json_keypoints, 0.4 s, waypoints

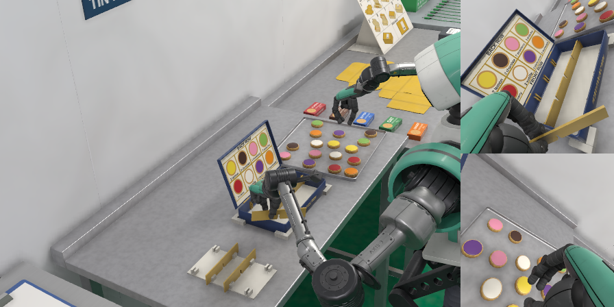R 477 -339 131, 0 0 -100, 99 -10 1, 16, tips 15 31 125, 24 63 125, 6 62 125, -10 40 66, -22 39 59. L 476 171 91, 10 -4 -99, -73 67 -11, 0, tips 14 -38 124, 23 -50 125, 5 -52 125, -10 -42 57, -22 -41 51. Base. Camera -230 1365 1089, 49 -71 -50, -84 -53 -7
{"right": {"points": [476.4, -338.8, 250.9, 458.8, -337.4, 130.8, 495.1, -341.1, 131.0], "thumb": [15.4, 31.0, 124.6], "index": [23.7, 62.6, 125.4], "middle": [6.4, 62.5, 125.1], "ring": [-9.9, 40.2, 66.1], "little": [-21.7, 38.9, 59.5]}, "left": {"points": [463.6, 176.4, 210.1, 468.7, 178.0, 89.8, 483.3, 164.5, 91.9], "thumb": [13.9, -37.7, 124.2], "index": [22.5, -49.5, 125.3], "middle": [5.3, -52.0, 124.9], "ring": [-10.3, -41.6, 56.6], "little": [-21.6, -41.0, 51.3]}, "base": [0.0, 0.0, 0.000]}

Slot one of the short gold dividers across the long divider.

{"right": {"points": [476.4, -339.0, 250.9, 458.6, -337.5, 130.8, 495.3, -341.2, 131.0], "thumb": [15.3, 30.5, 123.9], "ring": [-10.0, 40.5, 65.4], "little": [-21.5, 38.9, 59.5]}, "left": {"points": [489.4, 96.9, 213.2, 496.1, 98.0, 93.0, 505.9, 80.7, 95.0], "thumb": [16.9, -53.6, 118.5], "index": [21.9, -44.7, 123.1], "middle": [5.4, -46.0, 122.2], "ring": [-10.2, -42.5, 55.7], "little": [-21.3, -41.4, 50.8]}, "base": [0.0, 0.2, 0.000]}
